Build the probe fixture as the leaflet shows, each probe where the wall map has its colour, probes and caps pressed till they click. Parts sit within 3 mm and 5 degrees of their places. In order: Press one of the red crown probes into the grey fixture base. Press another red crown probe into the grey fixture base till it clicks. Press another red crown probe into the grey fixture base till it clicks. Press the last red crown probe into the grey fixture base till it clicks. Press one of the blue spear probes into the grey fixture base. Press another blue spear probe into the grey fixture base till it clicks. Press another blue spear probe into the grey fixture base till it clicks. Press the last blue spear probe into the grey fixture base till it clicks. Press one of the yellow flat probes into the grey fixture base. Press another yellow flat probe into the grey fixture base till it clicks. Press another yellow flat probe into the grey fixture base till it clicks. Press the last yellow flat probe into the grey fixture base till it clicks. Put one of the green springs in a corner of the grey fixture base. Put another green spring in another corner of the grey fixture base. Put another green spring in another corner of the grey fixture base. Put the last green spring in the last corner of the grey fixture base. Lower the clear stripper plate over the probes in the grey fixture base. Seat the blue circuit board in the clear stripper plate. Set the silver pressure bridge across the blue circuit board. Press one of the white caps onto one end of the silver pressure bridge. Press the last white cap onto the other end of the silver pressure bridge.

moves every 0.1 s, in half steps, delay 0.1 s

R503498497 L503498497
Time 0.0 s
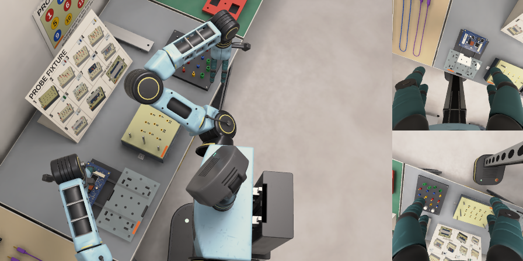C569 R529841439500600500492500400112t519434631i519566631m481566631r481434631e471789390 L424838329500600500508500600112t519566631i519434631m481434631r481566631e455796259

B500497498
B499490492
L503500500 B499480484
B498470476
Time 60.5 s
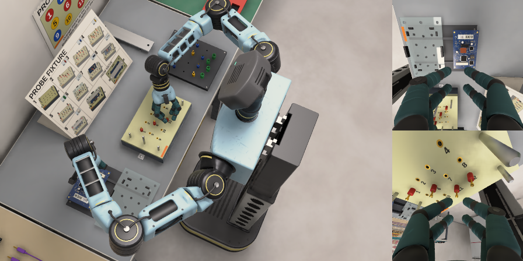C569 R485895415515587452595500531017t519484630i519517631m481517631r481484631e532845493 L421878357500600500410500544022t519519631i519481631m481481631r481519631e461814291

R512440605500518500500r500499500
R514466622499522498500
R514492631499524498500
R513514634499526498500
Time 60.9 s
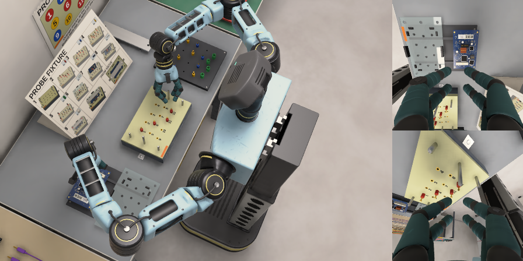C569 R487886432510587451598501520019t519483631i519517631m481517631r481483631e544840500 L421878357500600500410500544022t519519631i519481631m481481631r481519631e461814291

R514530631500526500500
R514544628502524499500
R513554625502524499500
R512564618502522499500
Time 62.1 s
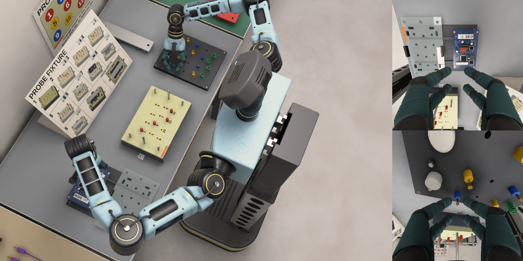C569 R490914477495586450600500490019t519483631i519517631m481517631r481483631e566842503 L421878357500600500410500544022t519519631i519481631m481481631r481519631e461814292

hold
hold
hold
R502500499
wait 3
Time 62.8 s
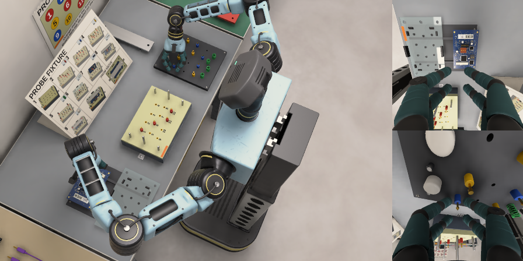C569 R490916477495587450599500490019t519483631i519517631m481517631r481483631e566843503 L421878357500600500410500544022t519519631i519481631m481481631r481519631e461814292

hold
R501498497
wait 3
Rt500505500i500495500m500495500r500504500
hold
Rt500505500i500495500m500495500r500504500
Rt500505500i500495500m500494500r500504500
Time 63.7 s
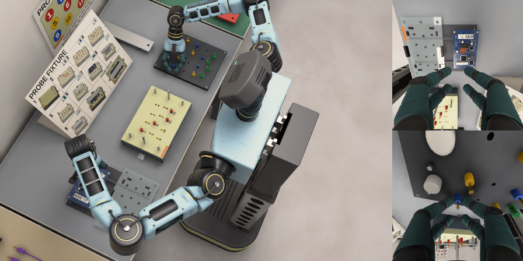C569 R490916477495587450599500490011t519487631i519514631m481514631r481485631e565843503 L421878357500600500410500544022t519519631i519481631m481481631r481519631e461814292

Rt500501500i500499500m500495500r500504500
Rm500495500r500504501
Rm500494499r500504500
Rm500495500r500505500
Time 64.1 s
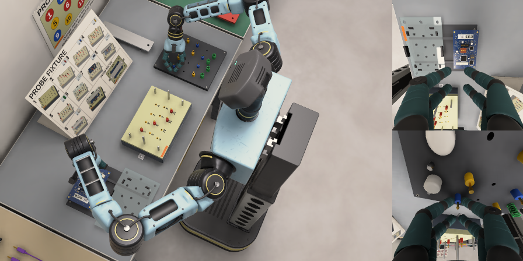C569 R490916477495587450599500490010t519487632i519514632m481508631r481489631e565843503 L421878357500600500410500544022t519519631i519481631m481481631r481519631e461814292

Rr500506500
Rt500506498i500490497m500493497r500508497
Rt500518491i500473486m500476485r500524485
Rt500528483i500460471m500463469r500537470
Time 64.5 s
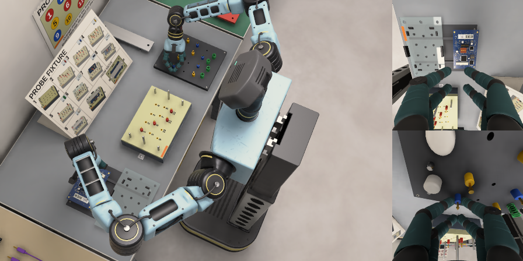C569 R490916477495587450599500490008t519488631i519512631m481505631r481493631e565843503 L421878357500600500410500544022t519519631i519481631m481481631r481519631e461814292

Rt500530480i500458466m500461464r500539465
Rm500461465r500538466
R501496497t499528482
R501484497
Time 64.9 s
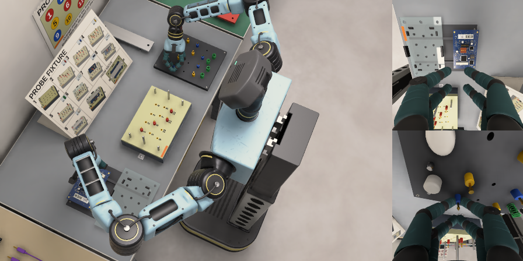C569 R490916477495587450599500490005t519491630i519511631m481504630r481495630e565843503 L421878357500600500410500544022t519519631i519481631m481481631r481519631e461814292

R501464497
R501436493500502500500
R500412487500504500500
R496396469500510500500
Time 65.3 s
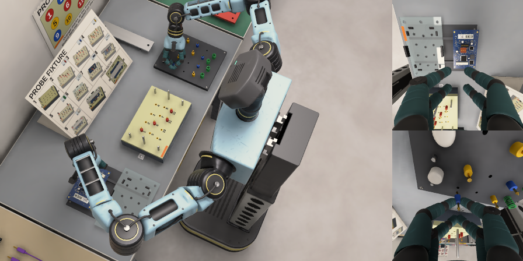C569 R490909476494587451599500489005t518491630i519511631m481504630r481495630e567841503 L421878357500600500410500544022t519519631i519481631m481481631r481519631e461814292

R491392449499514498500
R487398426499522498500
R483408408497526499500
R481426394498532501500
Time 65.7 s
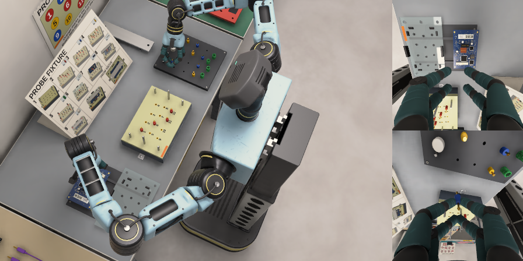C569 R488892468490587452598500480005t518491630i519511631m481504630r481495630e569837504 L421878357500600500410500544022t519519631i519481631m481481631r481519631e461814292

R478440384498534501500
R477456376498536501500t501527483i500458465
R476468370498538501500e441498497
R475480368498540501500e429502494
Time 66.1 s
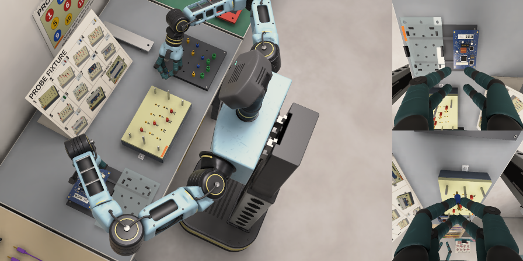C569 R483882449480587455592501461005t519491630i519511631m481504630r481495630e566835504 L421878357500600500410500544022t519519631i519481631m481481631r481519631e461814292

R477490367498540501500e415502489
R477500367496540502500
R477510367496540502500
R476522370498540501500
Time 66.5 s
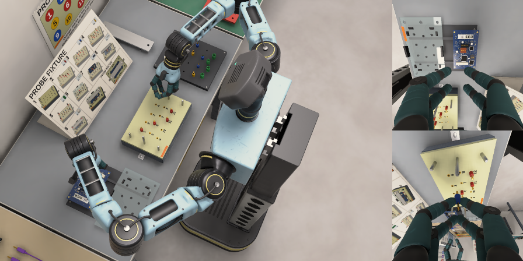C569 R479881427470587461580500441005t519491630i519511631m481504630r481495630e552836503 L421878357500600500410500544022t519519631i519481631m481481631r481519631e461814292

R477532372498538501500
R477546378498536501500
R482556387498534501500
R486566409499528503500
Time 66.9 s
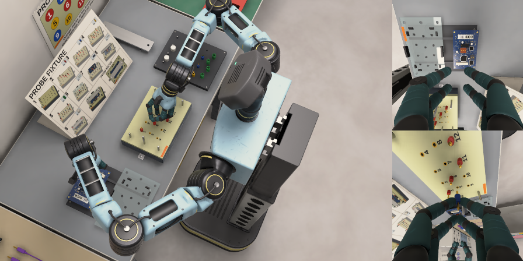C569 R474887406463587468566500425005t519491630i519511631m481504630r481495630e532840494 L421878357500600500410500544022t519519631i519481631m481481631r481519631e461814292

R491568434499520503500e449546440
R495562461499512503500e473534462
R500552482
R502534495
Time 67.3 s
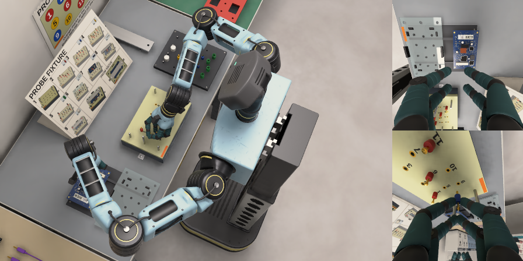C569 R472897395459587472557500418005t519491630i519511631m481504630r481495630e521848483 L421878357500600500410500544022t519519631i519481631m481481631r481519631e461814292

hold
hold
hold
hold
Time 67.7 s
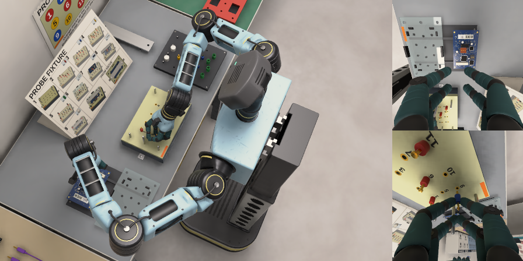C569 R472900395459587472556500417005t519491630i519511631m481504630r481495630e521850482 L421878357500600500410500544022t519519631i519481631m481481631r481519631e461814292

Rt499527484i500457464
hold
hold
hold
hold
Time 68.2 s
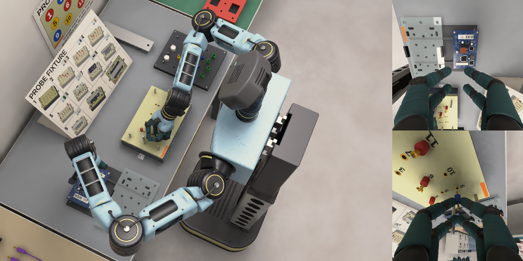C569 R472900395459587472556500417005t519491630i519511631m481504630r481495630e521850482 L421878357500600500410500544022t519519631i519481631m481481631r481519631e461814292

R504500503
hold
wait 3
R505502502
R507508501
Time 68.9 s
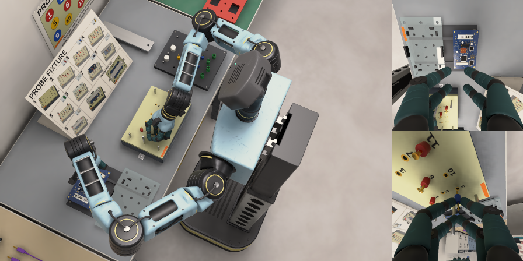C569 R472901395459587472556500417005t519491630i519511631m481504630r481495630e521850482 L421878357500600500410500544022t519519631i519481631m481481631r481519631e461814292

R507510501
R504508500
R502506499
R501506497
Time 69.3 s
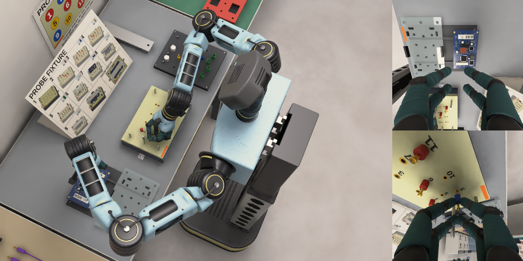C569 R472902395459587472556500417005t519491630i519511631m481504630r481495630e522851482 L421878357500600500410500544022t519519631i519481631m481481631r481519631e461814292

R502506499
R503506501
hold
Rt500526485i500457463
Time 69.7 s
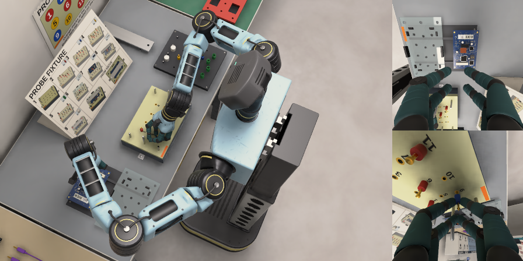C569 R472903395459587472556500417005t519491630i519511631m481504630r481495630e522851482 L421878357500600500410500544022t519519631i519481631m481481631r481519631e461814292

R503502501
hold
hold
R501510502
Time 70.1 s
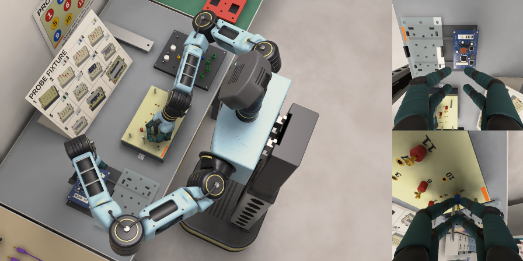C569 R472903395459587472556500417005t518490630i519511631m481504630r481495630e522851482 L421878357500600500410500544022t519519631i519481631m481481631r481519631e461814292

R502516504
R502522504
R502524504
hold
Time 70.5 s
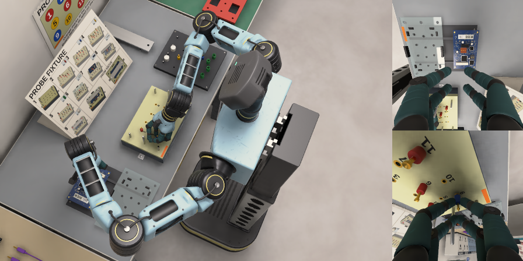C569 R472905395458586472557500418004t518490630i519511631m481504630r481495630e522852482 L421878357500600500410500544022t519519631i519481631m481481631r481519631e461814292

hold
R501512502
hold
R501512502500502500500
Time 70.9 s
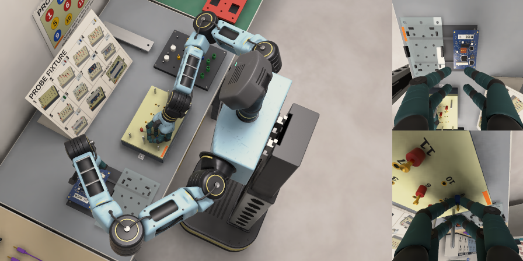C569 R472906395459587472557500418004t518490630i519510630m481504630r481495630e522853482 L421878357500600500410500544022t519519631i519481631m481481631r481519631e461814292

hold
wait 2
R501508502t500514493i499475485m500477485r500522486
R501504502t500501500i500501500m500501500r500501500
R501502502t500498500i500502500m500502500r500498500
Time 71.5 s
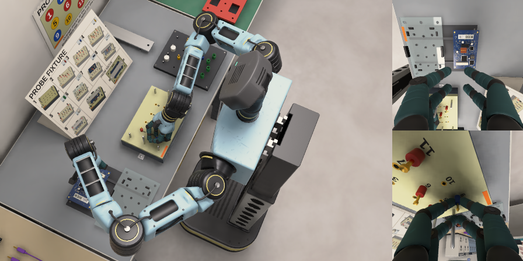C569 R472906395459587472556500417005t518489630i519511630m481504630r481494630e522853482 L421878357500600500410500544022t519519631i519481631m481481631r481519631e461814292

Rt500496500i500504500m500504500r500496500
R502498499t500493500i500505500m500510500r500491500
R504494500t500492501i500506500m500510500r500491500
R504480500t501497501i500504500
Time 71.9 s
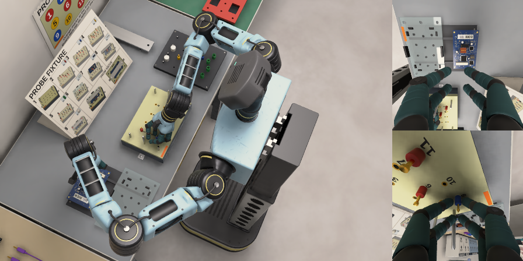C569 R472906395459587472556500417016t518484630i519516631m481511631r481488631e522853482 L421878357500600500410500544022t519519631i519481631m481481631r481519631e461814292

R504464505i500501500m500505500
R507438514500498500500e499462516
R511418528500496500500r500499500
R521412554500492500500
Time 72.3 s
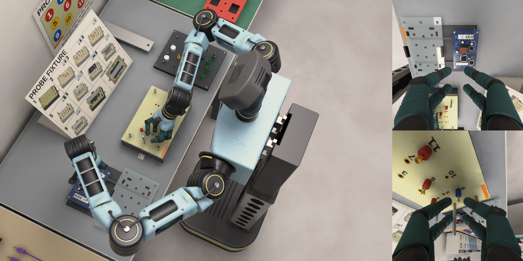C569 R472899396458587472556500417020t519482631i519518631m481517631r481483631e522850483 L421878357500600500410500544022t519519631i519481631m481481631r481519631e461814292

R533420579500488500500
R542438602500486500500
R549456616500484500500
R550474624500482500500e643460567
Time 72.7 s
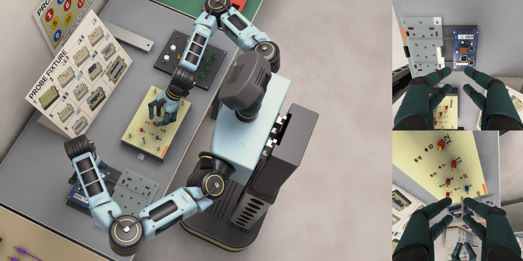C569 R477887410460586469561500421019t519483631i519518631m481518631r481483631e531842493 L421878357500600500410500544022t519519631i519481631m481481631r481519631e461814292

R551486626500482500500
R549498627500482500500
R551506626502482499500
R551514626502482499500
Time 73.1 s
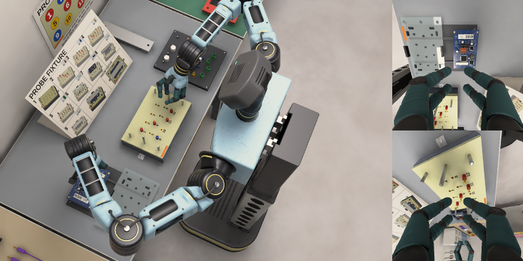C569 R486884431463586465569500428019t519483631i519518631m481518631r481483631e556836503 L421878357500600500410500544022t519519631i519481631m481481631r481519631e461814292

R551518626502482499500
R549524625500484500500
R549528625500484500500
R549532625500484500500
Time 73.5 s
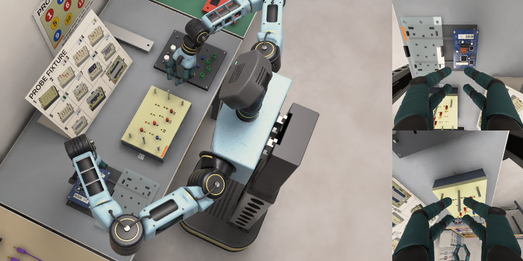C569 R494888451467586462576500435019t519483631i519518631m481518631r481483631e579832503 L421878357500600500410500544022t519519631i519481631m481481631r481519631e461814292

R549534623502482499500
R549538621502482499500
R549542621502484499500
R548546619502484499500
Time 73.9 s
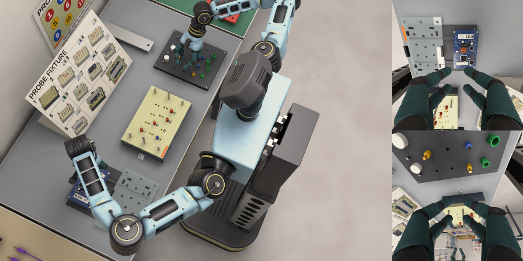C569 R502894472471586458582500443019t519483631i519518631m481518631r481483631e591829500 L421878357500600500410500544022t519519631i519481631m481481631r481519631e461814292

R546550615502484499500
R546556611502484499500
R543562604502486499500
R538564588502488499500
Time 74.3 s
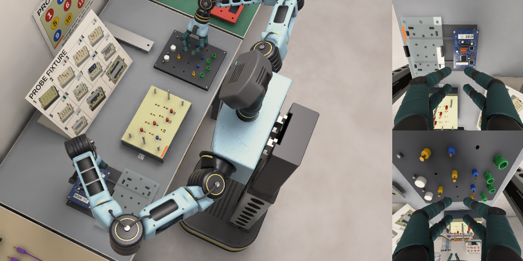C569 R509902491475586456587500451019t519483631i519518631m481518631r481483631e593829499 L421878357500600500410500544022t519519631i519481631m481481631r481519631e461814292

R530564568502490499500
R520558542
R509548520
R503530507
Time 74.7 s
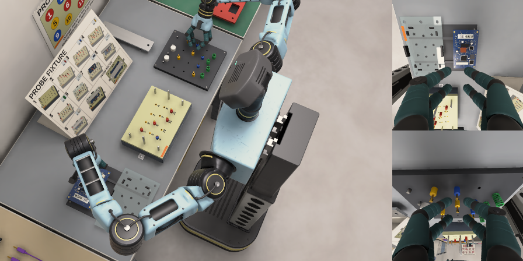C569 R514913502478586454590499456019t519483631i519518631m481518631r481483631e590831501 L421878357500600500410500544022t519519631i519481631m481481631r481519631e461814292

hold
hold
hold
hold
hold
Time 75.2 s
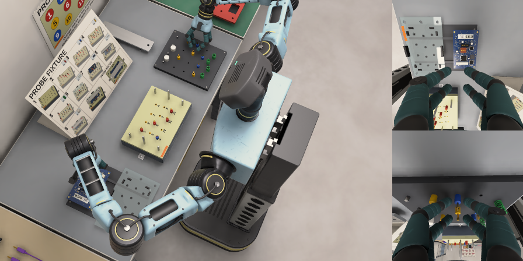C569 R514916503478587455590500456019t519483631i519518631m481518631r481483631e588832501 L421878357500600500410500544022t519519631i519481631m481481631r481519631e461814292

hold
hold
hold
R500498496
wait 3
Rt500505500i500496500m500496500r500504500
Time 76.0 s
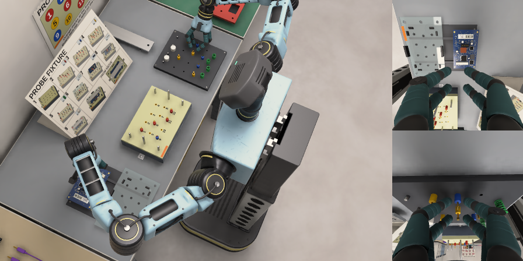C569 R514916503478587455590500456019t519483631i519518631m481518631r481483631e589832501 L421878357500600500410500544022t519519631i519481631m481481631r481519631e461814292

hold
Rt500505500i500496500m500496500r500504500
R501498497t500505500i500496500m500496500r500504500
Rt500505500i500496500m500496500r500504500
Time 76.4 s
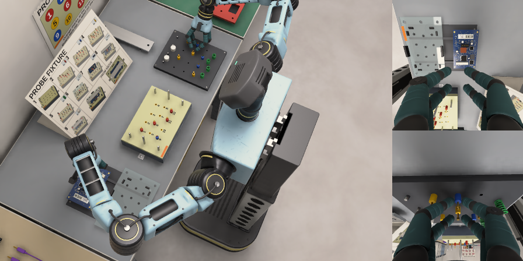C569 R514916503478587455590500456011t519487631i519514631m481514631r481486631e589832501 L421878357500600500410500544022t519519631i519481631m481481631r481519631e461814292

Rt499500500i500501500m500496500r500504500
Rm500496500r500504500
Rt500499499m500496500r500504500
Rm500496500r500504500
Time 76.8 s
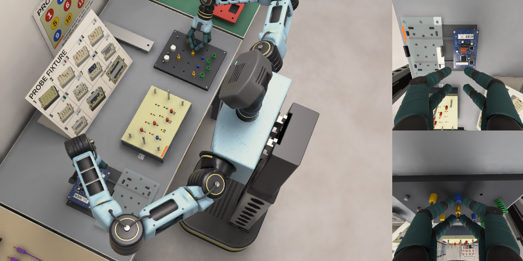C569 R513915503478587455590500456011t518488631i519515631m481510631r481491631e589832501 L421878357500600500410500544022t519519631i519481631m481481631r481519631e461814292

Rm500496500r500504500
Rt500506498i500491497m500493497r500507497
Rt500518492i500474487m500476485r500524485
Rt500527484i500461474m500464471r500536471
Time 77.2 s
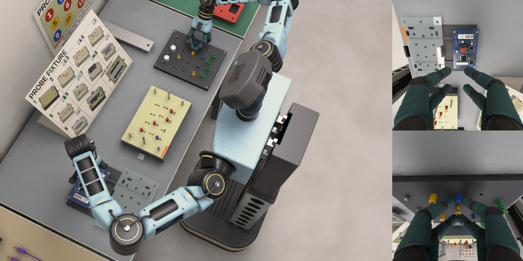C569 R514915503478587455590500456008t519489630i519514631m481506631r481494631e589832501 L421878357500600500410500544022t519519631i519481631m481481631r481519631e461814292

Rt500528481i500459469m500462466r500538466
Rm500462467r500538467
Rt500527483
R502496499t500526483i500459468
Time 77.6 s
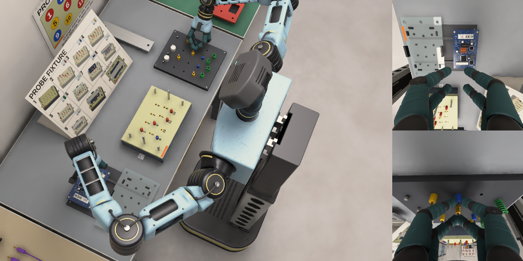C569 R513916503478587455590500456005t519492629i519513630m481505629r481496630e589832501 L421878357500600500410500544022t519519631i519481631m481481631r481519631e461814292

R502484499t500524485i500461472m500465471r500535471
R500466496t500519490i500468480m500471479r500529479
R494444478500498500500t500514494i500475487m500478487r500522487
R485428459500494500500t500511496i500479490m500482490r500518490
